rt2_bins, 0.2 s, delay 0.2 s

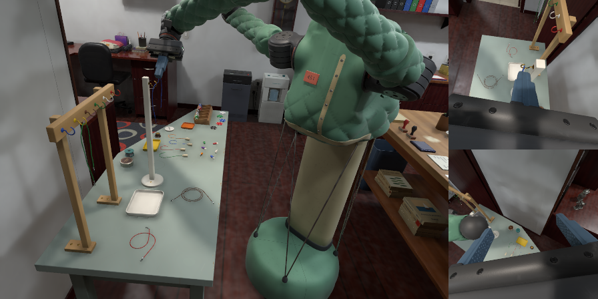R 429 -559 1498, 77 -16 -62, -10 -99 14, 110. L 658 -313 1211, 59 45 -67, 60 -80 0, 0. Camera 1122 489 1461, -61 -62 -50, -74 67 7

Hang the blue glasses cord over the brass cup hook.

0 128 128 128 128 128 128 0 128 128 128 128 128 128 234
